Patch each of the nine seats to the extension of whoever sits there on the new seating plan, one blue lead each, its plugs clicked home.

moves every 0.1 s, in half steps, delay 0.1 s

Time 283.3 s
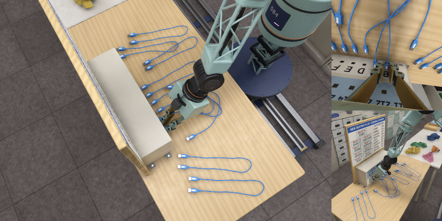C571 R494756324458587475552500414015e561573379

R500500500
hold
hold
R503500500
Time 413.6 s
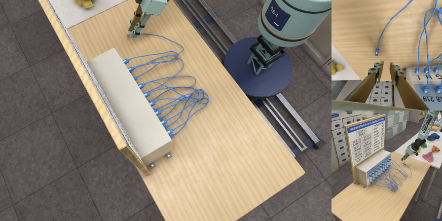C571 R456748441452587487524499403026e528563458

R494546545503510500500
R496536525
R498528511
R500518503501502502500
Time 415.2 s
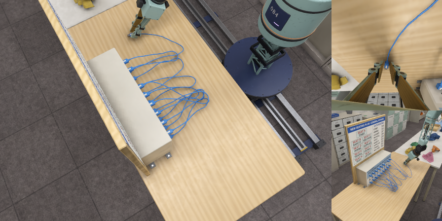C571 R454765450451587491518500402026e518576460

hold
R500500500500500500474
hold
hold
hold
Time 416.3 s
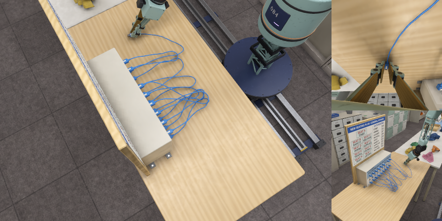C571 R454765450451586491518500402015e519575460

R503416500502494499500
R500402497502492499500
R505406486499492498500
R509420468499492498500
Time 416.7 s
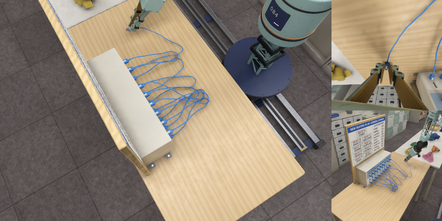C571 R455747449451586490522500402015e531559462

R517444442500490500500
R527458420500490500500
R533466405500488500500
R536466398499486498500
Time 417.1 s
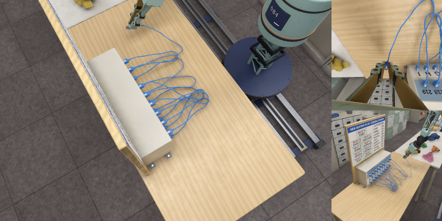C571 R459736436452586486528501404015e540551454

R536468395499484498500
R535468394497484500500
R537468392497484500500
R538468394497484500500
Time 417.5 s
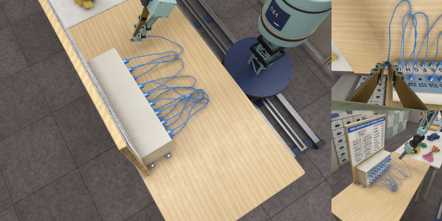C571 R466729414453587482537501407015e549546442

R537468392497484500500
R535468394497486500500
R529476403497488500500
R522488413499490498500
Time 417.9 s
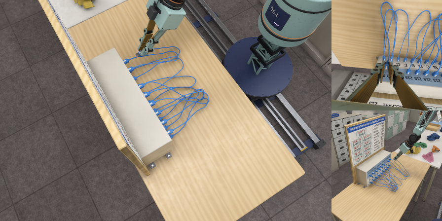C571 R474722392455586478546501411015e558542431

R505514431497492500500
R489538448497494500500
R476552468497494500500
R474550479
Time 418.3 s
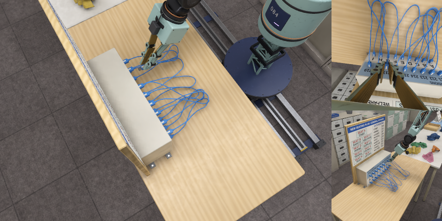C571 R474726379457587476550501414015e555548424

R478536487
R480524490
R486512495
R492506496
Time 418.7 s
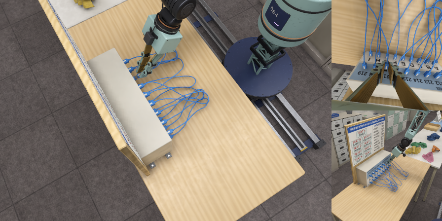C571 R469733376458587475551500414015e549553422

hold
hold
R498500501
hold
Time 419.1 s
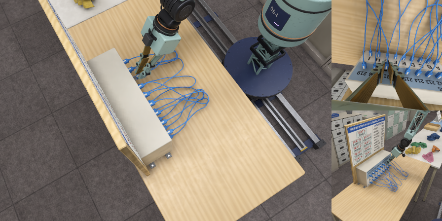C571 R469733376457587474551500414015e549553421

hold
R496500498
R492500496
R491500494
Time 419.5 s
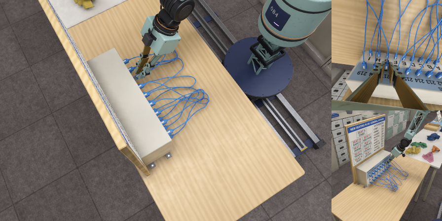C571 R468733376457587474551500414015e549553421

R487500492
R486498491
R480500490
R480500487
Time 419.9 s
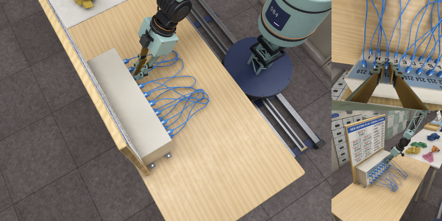C571 R466733374458587475551500414015e548554421

R478500487498500504500
R480500490
R484500492
hold
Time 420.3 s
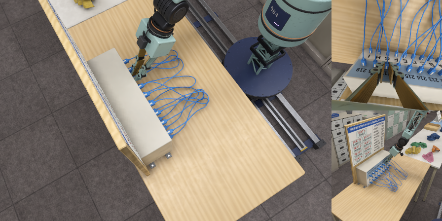C571 R465733374459588475551500414015e548555421

hold
R492500496
R498500501498500504511
hold
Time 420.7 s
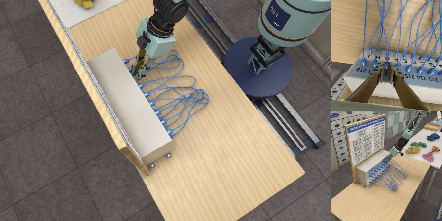C571 R465733374458587475551500414015e548555421

R498500501
hold
R503498500
R514478505
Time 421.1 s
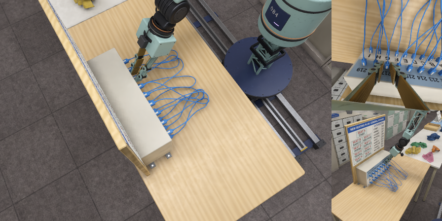C571 R465733374457587474551500414026e548554421

R528454511500500500540
R552430509498500501540
R568422501497500502540
R580426487498500504540
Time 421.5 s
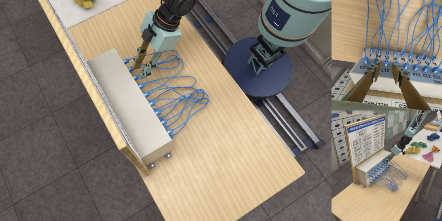C571 R472723375456586474551500414056e559543425

R583436480500500503540
R573450477500500500540
R562458483499500498540
R549468485499500498540
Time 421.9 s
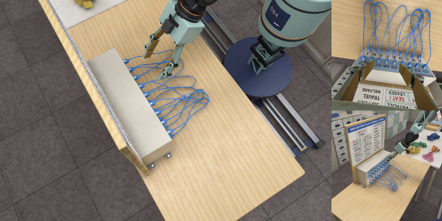C571 R488709372453584473551500414114e575533425

R539476486500498500540
R529482488500498500540
R520486493499500498527
R512492496
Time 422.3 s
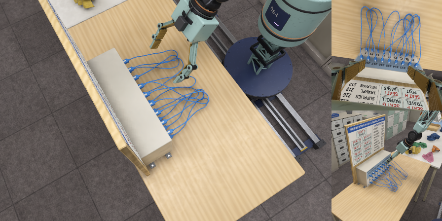C571 R495705369452583472551501414171e581530426

R505496496
hold
hold
hold
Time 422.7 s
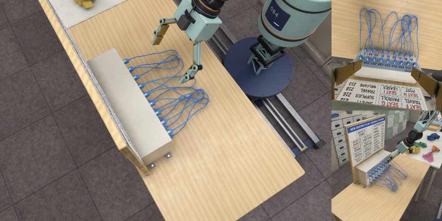C571 R496704369453584472551500414176e582529426

hold
hold
hold
hold
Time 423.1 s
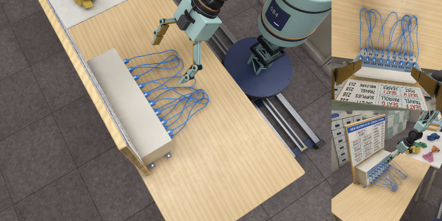C571 R496704369453584472551500414176e582529426

hold
hold
hold
hold
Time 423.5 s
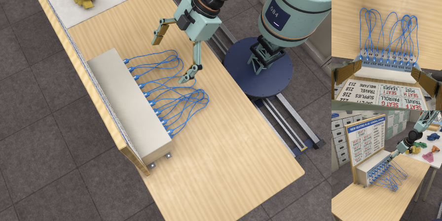C571 R496704369453584472551500414176e582529426

done
